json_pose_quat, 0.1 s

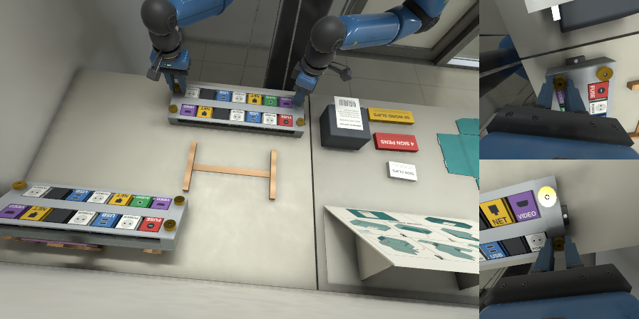R 346 -248 62, -1 0 -100, 32 -95 0, 23. L 214 108 60, 0 0 -100, 100 -5 0, 25. Base. Camera 738 106 644, -39 -12 -91, -42 91 6
{"right": {"position": [0.346, -0.248, 0.062], "rotation": [0.001, -0.987, -0.162, 0.003], "gripper": 0.023}, "left": {"position": [0.214, 0.108, 0.060], "rotation": [0.001, 0.725, 0.689, 0.001], "gripper": 0.025}, "base": [0.000, 0.000, 0.000]}

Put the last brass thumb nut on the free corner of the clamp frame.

{"right": {"position": [0.347, -0.247, 0.062], "rotation": [-0.003, -0.997, -0.079, 0.002], "gripper": 0.034}, "left": {"position": [0.212, 0.108, 0.060], "rotation": [0.001, 0.872, 0.489, 0.001], "gripper": 0.013}}
